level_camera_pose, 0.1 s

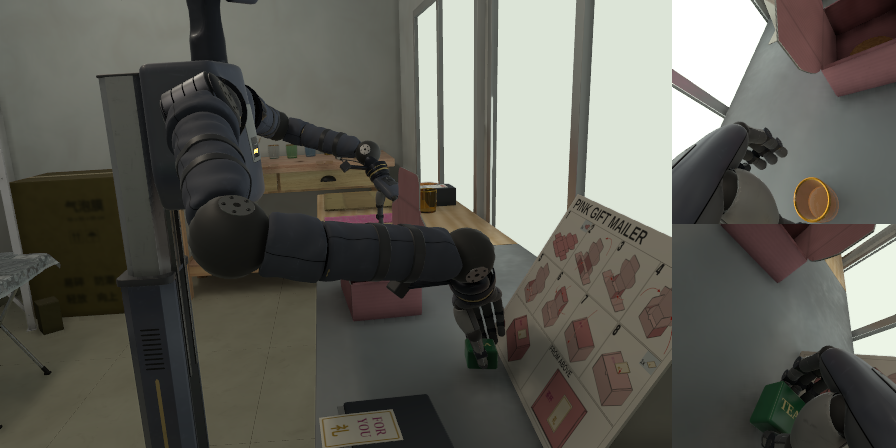R 207 398 771, 24 97 -2, 12 -1 99, 41, tips 15 18 124, 21 74 125, 4 75 126, -13 75 122, -27 71 109. L 138 339 1435, 1 100 -1, -60 2 80, 73, tips 15 -3 125, 21 -91 125, 4 -91 125, -12 -91 122, -27 -91 109. Base. Camera 442, -1 22 97, 100 6 0
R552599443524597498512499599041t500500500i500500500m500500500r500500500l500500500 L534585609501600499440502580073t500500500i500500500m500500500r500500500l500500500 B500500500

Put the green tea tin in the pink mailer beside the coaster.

R547589445524597500511498599026t500522495i499487498m500493499r500497500 Li500501500m500501500l500499500
